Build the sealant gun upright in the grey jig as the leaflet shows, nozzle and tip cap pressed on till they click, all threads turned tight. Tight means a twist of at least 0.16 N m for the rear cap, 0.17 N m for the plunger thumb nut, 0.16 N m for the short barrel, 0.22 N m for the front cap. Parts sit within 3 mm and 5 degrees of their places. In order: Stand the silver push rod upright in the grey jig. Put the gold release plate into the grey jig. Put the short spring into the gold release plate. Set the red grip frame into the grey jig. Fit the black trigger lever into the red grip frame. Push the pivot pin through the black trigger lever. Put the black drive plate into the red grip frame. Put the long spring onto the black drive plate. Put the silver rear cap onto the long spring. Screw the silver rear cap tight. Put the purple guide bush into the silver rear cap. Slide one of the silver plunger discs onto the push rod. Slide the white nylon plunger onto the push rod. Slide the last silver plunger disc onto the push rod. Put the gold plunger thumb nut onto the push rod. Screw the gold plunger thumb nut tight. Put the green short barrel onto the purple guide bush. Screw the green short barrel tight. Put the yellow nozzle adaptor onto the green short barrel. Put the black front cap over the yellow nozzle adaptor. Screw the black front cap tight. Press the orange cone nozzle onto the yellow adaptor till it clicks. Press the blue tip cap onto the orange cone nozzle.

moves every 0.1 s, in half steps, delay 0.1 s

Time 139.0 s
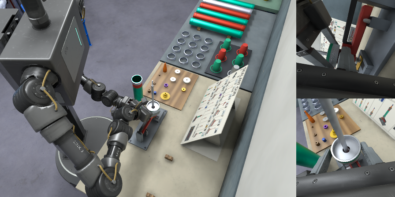C554 R498752413559557557569500428073e454712306 L490760408589500454500600500000e378744477

R481464463500500500503
R510460459
R540454454e531412459
R558448444
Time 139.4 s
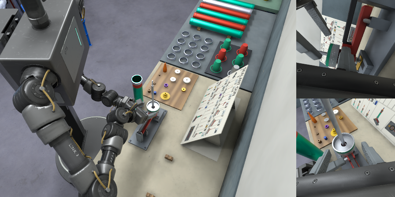C554 R495745405560557557569500428076e452705297 L490760407589500454500600500000e379744477

R564444441
R553452447
R540464462
R521482480
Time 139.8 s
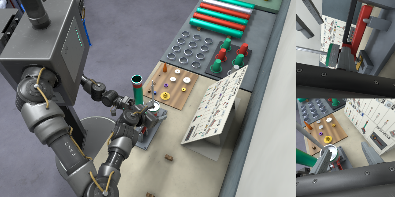C554 R507734394560557557569500428076e457686290 L490760408589500454500600500000e378744477

R509494494
hold
hold
hold
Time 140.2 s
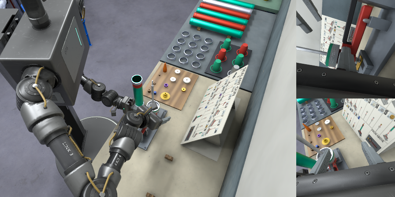C554 R510732392559557557569500428076e457683288 L490760408589500454500600500000e378744477

R504468501498496500467
R509432504498490500500
R516398509496484503500
R518386517496480503500e540388509
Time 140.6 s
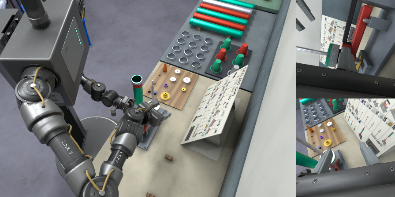C554 R511723392557558559572500431060e459678288 L490760407589500454500600500000e378744477

R522380528494478503500e545388524
R522386543494478503500e547402534 Le500498500
R524398561496476503500e552416549
R525410575496476503500e554428557
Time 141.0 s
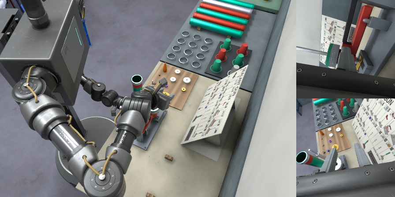C554 R516698401545561566583499444043e470653294 L490760407589500454500600500000e378744477

R525428589496474501500
R523448597498474500500
R520474606498474500500
R521496610498474500500
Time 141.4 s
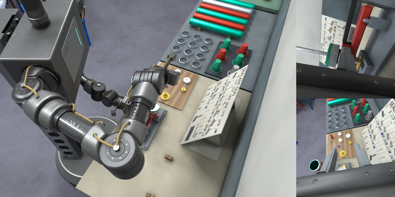C554 R520687417534562571591499458043e479645306 L490760408589500454500600500000e378745476

R517522609500476502500
R514544605500478502500e546524589
R511566598500478500500
R507584588502478500500
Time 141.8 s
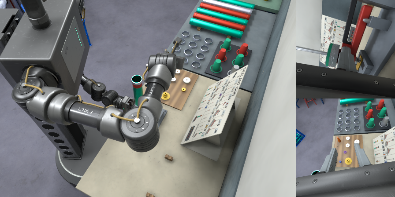C554 R523692439520563575597500474043e490647325 L490760408589500454500600500000e378745476

R503602577502480500500
R501614567502482500500
R496622554502484500500
R494626542502486500500
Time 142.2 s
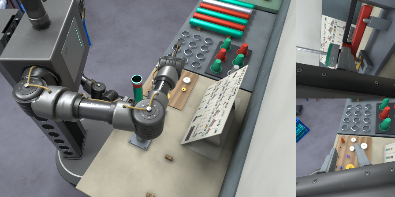C554 R523713455509563577599500488043e495659341 L490760408589500454500600500000e378745476

R492630534502488500500
R491632528502488500500
R490634520502490500500
R490630512502490500500
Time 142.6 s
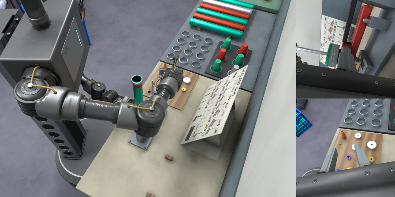C554 R521739461501562579600500498043e494676351 L490760408589500454500600500000e378745476

R489616508502492500500
R491596506502494500500
R495566505502496500500
R496542501
